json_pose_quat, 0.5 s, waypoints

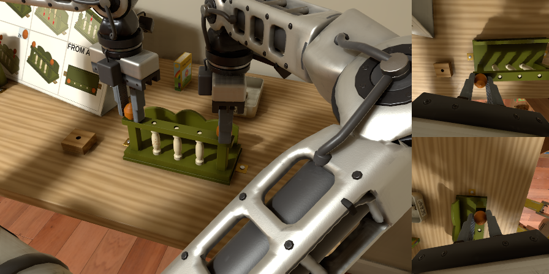R 450 -121 110, 0 0 -100, -88 -47 0, 26. L 414 52 109, 0 0 -100, -6 -100 0, 25. Base. Camera 24 -313 471, 68 37 -63, 49 -87 2
{"right": {"position": [0.450, -0.121, 0.110], "rotation": [0.001, 0.857, -0.516, 0.003], "gripper": 0.026}, "left": {"position": [0.414, 0.052, 0.109], "rotation": [0.002, -1.000, 0.031, -0.001], "gripper": 0.025}, "base": [0.000, 0.000, 0.000]}

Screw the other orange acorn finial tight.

{"right": {"position": [0.449, -0.120, 0.110], "rotation": [0.001, 0.764, -0.645, 0.001], "gripper": 0.037}, "left": {"position": [0.415, 0.052, 0.109], "rotation": [0.002, -0.811, 0.585, -0.002], "gripper": 0.000}}
